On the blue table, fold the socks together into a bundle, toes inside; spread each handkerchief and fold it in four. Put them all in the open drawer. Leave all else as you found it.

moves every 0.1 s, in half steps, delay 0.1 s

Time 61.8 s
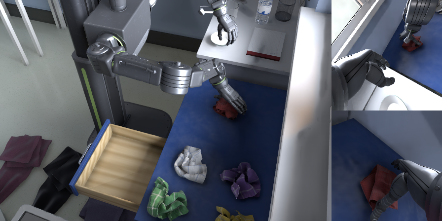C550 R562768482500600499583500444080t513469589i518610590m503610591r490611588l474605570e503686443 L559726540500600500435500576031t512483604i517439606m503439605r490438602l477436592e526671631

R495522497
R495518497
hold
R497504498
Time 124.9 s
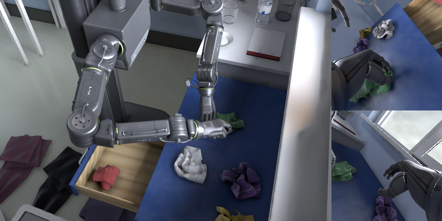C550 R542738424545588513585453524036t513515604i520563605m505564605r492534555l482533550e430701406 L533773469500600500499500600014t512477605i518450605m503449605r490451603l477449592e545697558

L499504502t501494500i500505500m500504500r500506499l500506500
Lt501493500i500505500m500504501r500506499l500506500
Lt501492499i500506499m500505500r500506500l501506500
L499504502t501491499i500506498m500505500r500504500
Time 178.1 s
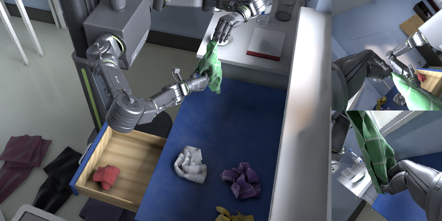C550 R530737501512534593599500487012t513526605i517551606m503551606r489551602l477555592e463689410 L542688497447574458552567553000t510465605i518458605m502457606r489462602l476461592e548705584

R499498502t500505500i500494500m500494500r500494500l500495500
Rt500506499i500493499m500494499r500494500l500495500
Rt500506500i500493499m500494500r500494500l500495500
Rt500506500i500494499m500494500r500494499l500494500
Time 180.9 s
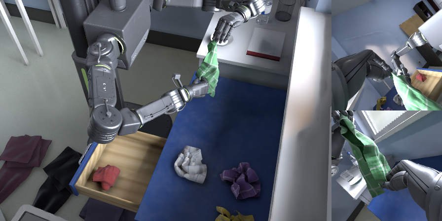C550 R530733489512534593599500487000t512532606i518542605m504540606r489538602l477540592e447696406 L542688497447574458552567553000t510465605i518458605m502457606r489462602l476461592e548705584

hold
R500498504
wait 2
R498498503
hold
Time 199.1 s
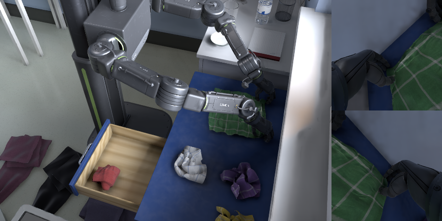C550 R589772446500600500598500481028t513519604i518559605m503560605r489560602l477562592e499697437 L601771492500600500405500533028t512481604i518440605m503441605r490440602l477438592e546707566

R497504501
R496506502
R496504502
R496504502
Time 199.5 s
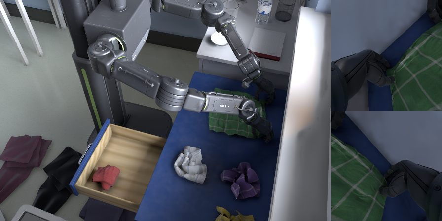C550 R589773446500600500598500481028t513519604i518559605m503560605r489560602l477562592e499697437 L601771492500600500405500533028t512481604i518440605m503441605r490440602l477438592e546707566

R497506501
Rm500499500
R497504501t500500501
hold
hold
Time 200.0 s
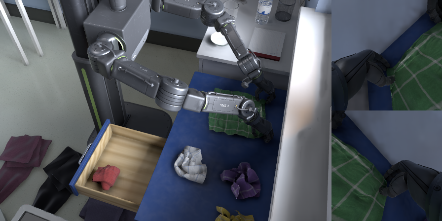C550 R589773446500600500598500481027t513519604i518559605m503560605r489560602l477562592e499697437 L601771492500600500405500533028t512481604i518440605m503441605r490440602l477438592e546707566

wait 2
Rt500505500i500496500m500495500r500496500l500496500
hold
R496504502t500506500i500496500m500495500r500496500l500496500
Rt500506500i500496500m500494500r500496500l500495500
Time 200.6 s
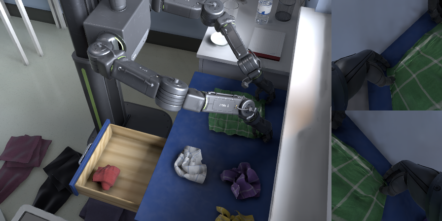C550 R589773446500600500598500481021t512522605i518556605m503555605r489557602l477559592e499697437 L601771492500600500405500533028t512481604i518440605m503441605r490440602l477438592e546707566

R497504501t500506500i500496500m500495500r500496500l500495500
Rt501506500i500496500m500494500r500496500l500494500
Rt501506499i500495500m500494499r500496500l500494500
Rt501506499i500495500m500494499r500496500l500494500
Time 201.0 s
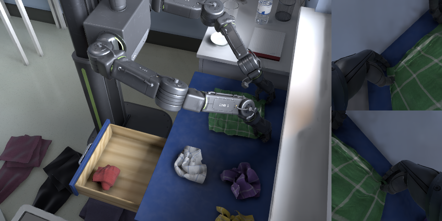C550 R589773447500600500598500481010t512527605i518552605m503549606r489552602l476553592e499697437 L601771492500600500405500533028t512481604i518440605m503441605r490440602l477438592e546707566

R497502501t500506500i500495500m500495500r500496500l500494500
R497502501i500494500m500496500r500495500l501494500
R497504501t500505500i500494500m500496501r500495500l501494500
Rt500507500i500493500m500495500r500495500l501494500
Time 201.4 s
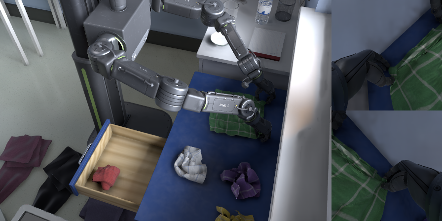C550 R589773447500600500598500481001t512532605i518548606m503543605r489547602l477546592e499697436 L601771492500600500405500533028t512481604i518440605m503441605r490440602l477438592e546707566

Rt500508499i500492498m500495499r500495500l500495499
Rt500505499i500492498m500495499r500495500
Rt501515496i499492497m501493497r500495500
Rt502524492i498489496m501491496r500496500
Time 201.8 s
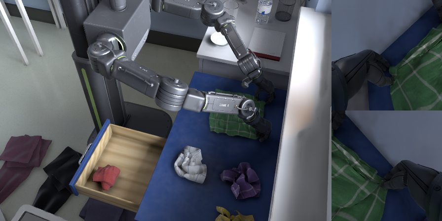C550 R589773447500600500598500481000t512531606i518543606m502542607r489541602l477540591e499697437 L601771492500600500405500533028t512481604i518440605m503441605r490440602l477438592e546707566

R496504500t503531488i498485494m502490495
hold
R496504500
hold
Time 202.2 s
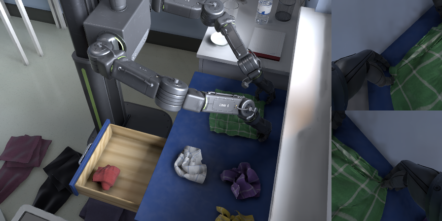C550 R589773446500600499598500481000t512533606i516543606m504542607r489538602l477540591e499697436 L601771492500600500405500533028t512481604i518440605m503441605r490440602l477438592e546707566

R495504504
hold
R493506503
R493504503
hold
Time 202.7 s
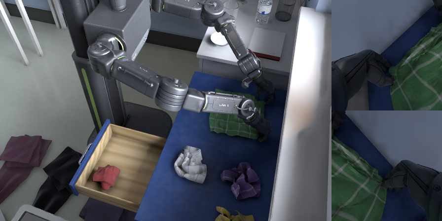C550 R589773446500600499598499481000t512533606i516543606m505542607r489538602l477540591e499697436 L601771492500600500405500533028t512481604i518440605m503441605r490440602l477438592e546707566

R492506502
hold
R493504503
hold
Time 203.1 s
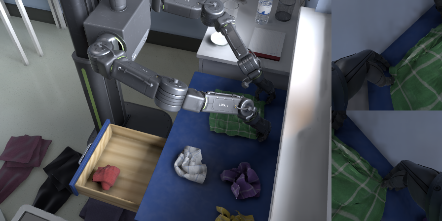C550 R588773447501600499598499481000t512533606i516544606m505542607r489538602l477540591e498697436 L601771492500600500405500533028t512481604i518440605m503441605r490440602l477438592e546707566

hold
hold
R494506501
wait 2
L501500503t500497500i500502500m500502500r500502500l500501500
L502500501500502500500t500495500i500504500m500504500r500504500l500503500
L502500501i500504500r500504500
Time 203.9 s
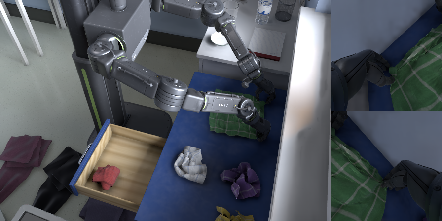C550 R588773447501600499598499481000t512533606i516544606m505542607r489538602l477540591e498697436 L601771492500600500405500533026t512480604i517441605m503442605r490441602l477438592e546707566

Lt500496500i500504500m500504500r500504500l500504500
Lt500496500i500504500m500504500r500504500l500504500
Lt500496500i500504500m500504500r500504500l500505499
Lt500496500i500504500m500504500r500504500l500506499
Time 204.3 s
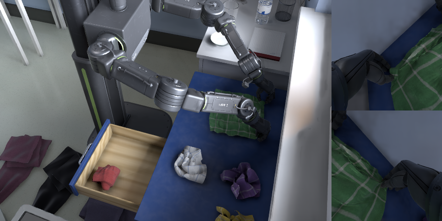C550 R588773447501600499598499481000t512533606i516544606m505542607r489538602l477540591e498697436 L601771492500600500406500533016t512475604i517446605m503447605r490446602l477443592e546707566

Lt500496500i500505500m500504500r500504500l500506500
Lt500496500i500505500m500504500r500504500
Lt500496500i500505500m500504500r500504500l500504500
Lt500496500i500505500m500504500r500504500l500506500
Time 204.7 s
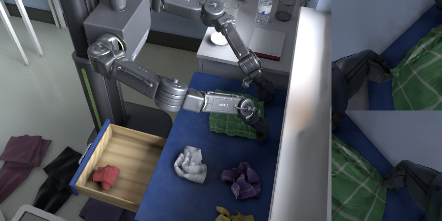C550 R588773447501600499598499481000t512533606i516544606m505542607r489538602l477540591e498697436 L601771492500600500406500533006t513470605i517451605m503451605r490451602l477449592e546707566

Lt500495500i500505500m500504500r500504500
Lt500495500i500505500m500505500r500504500l500505500
Lt500495500i500505499m500505500r500504500l500506500
Lt500495500i500506498m500505500r500504500
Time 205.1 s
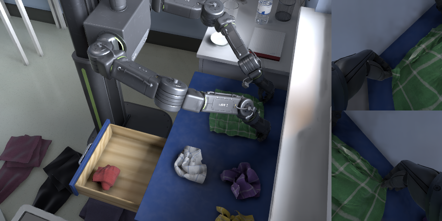C550 R588773447501600499598499481000t512533606i516544606m505542607r489538602l477540591e498697436 L601771492500600500406500533000t513466605i518456606m503456605r490456602l476455592e546707566

Lt500494499m500505500r500505500l501504500
Lt501493497m500501499r500505500
Lt502484494i499508497m501503498
Lt503477490i498512495m501505497
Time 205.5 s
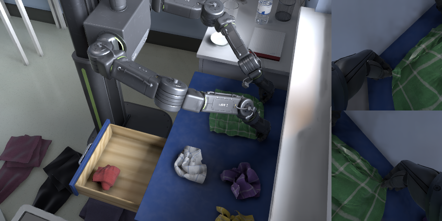C550 R588773447501600499598499481000t512533606i516544606m505542607r489538602l477540591e498697436 L601771492500600500406500533000t512464605i518458605m503459605r490461602l477460592e546707566

Lt503477490m501506497
Li499514494
hold
L500500500
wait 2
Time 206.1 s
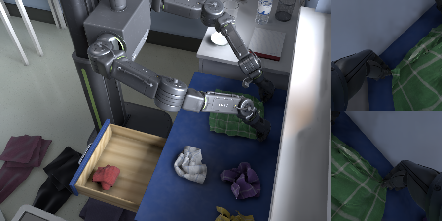C550 R588773447501600499598499481000t512533606i516544606m505542607r489538602l477540591e498697436 L601771492500600500406500533000t511461604i515456606m504459606r490462602l477460592e546707566

hold
R494498501 L498492503
R494490501 L497486505
R493480500 L496476507
R493468500 L495468509
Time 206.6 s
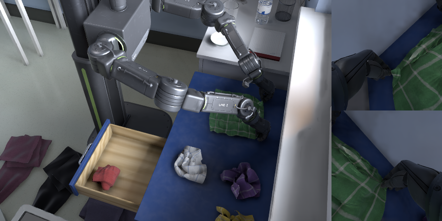C550 R588772447500600499598500481000t512533606i516544606m505542607r489538602l477540591e498696435 L601771492500600500406500533000t511461604i515456606m504459606r490462602l477460592e546707566

R490462501502502501500 L494464510
R491460499 L495464511498498499500
R493466500 L495470511
R494474501 L496476507
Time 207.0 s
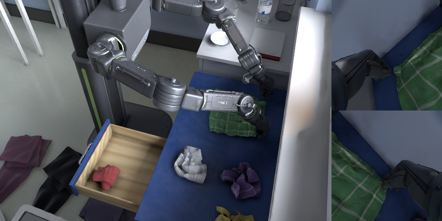C550 R587767446500600500598500480000t512533606i516544606m505542607r489538602l477540591e496693433 L601766493500600500406500533000t511461604i515456606m504459606r490462602l477460592e547704569

R494484501 L497486505t502496498i503506498m500501499r500496500l500496500
Lt501500499i503503499m499500499
R497496501 Lt501501499i503502500m499499500
Lt501498499i500502500m499500500
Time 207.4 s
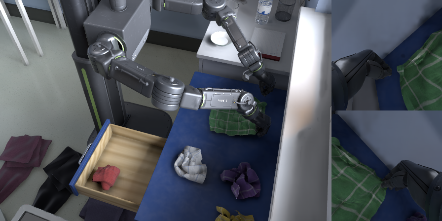C550 R586764446500600500598500480000t512533606i516544606m505542607r489538602l477540591e495691432 L601763494501600499405501533000t512463604i517456606m504458605r490460602l477458592e547703570

Lt501496498i500503499m500501500
hold
L497498498503500502500t500498499i500501500m500499500r499498500l499498500
L496498495510502504500t500506500i501492501m500492500r499491501l500495500
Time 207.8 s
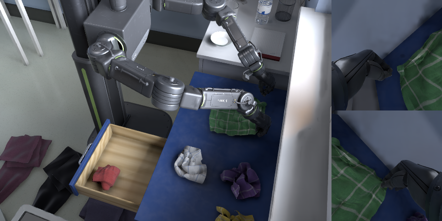C550 R586764446500600500598500480000t512533606i516544606m505542607r489538602l477540591e496691433 L601763494501600499405501533000t512464604i518458605m503458605r490458602l477456592e547703570

L493498489517502506500t500515500i500484501m500486500r500487500l499486500
L489500484526502507500t501517500i500482500m500484500r500485500l500484500
L484502476530502509500i499485500r501489500
L481506474532502508500i500493499r500493500
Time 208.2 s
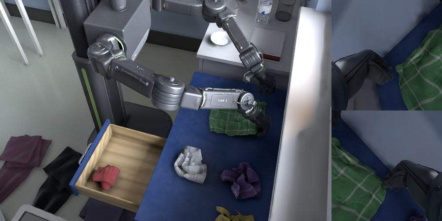C550 R586764446500600500598500480000t512533606i516544606m505542607r489538602l477540591e496691433 L600763493498600508406495533016t512475604i518447607m503446605r489447602l476445592e546702565

L480512476526502507500i500498499
L481520481518502504500l500499500
L485528486t500500501i499501500
L490536494i499501500
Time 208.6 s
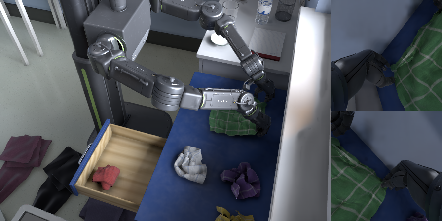C550 R586764446500600500598500480000t512533606i516544606m505542607r489538602l477540591e496691433 L597765489494597523407486533029t513482604i518440605m503441605r489440602l477439592e543703553

L492534498
L496528500t500499500
L497518501
hold
